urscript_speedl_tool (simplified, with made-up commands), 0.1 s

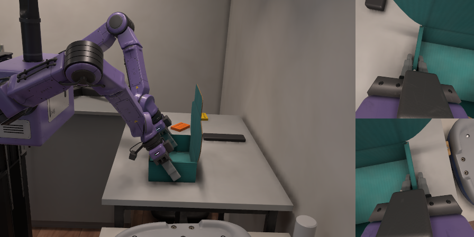R 24 574 1068, 59 80 -9, 1 -12 -99, 19. L 12 564 1314, 58 80 12, 7 10 -99, 16. Base. Camera 603, 2 33 94, 100 -6 0

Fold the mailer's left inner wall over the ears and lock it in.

right: speedl(in_tool([0.000, 0.000, 0.000, 0.00, 0.00, 0.00]), a=5)
right: rq_move(212)
left: speedl(in_tool([-0.014, 0.007, 0.019, 0.00, 0.00, 0.00]), a=5)
left: rq_move(216)
set_base([0.000, 0.000, 0.00])
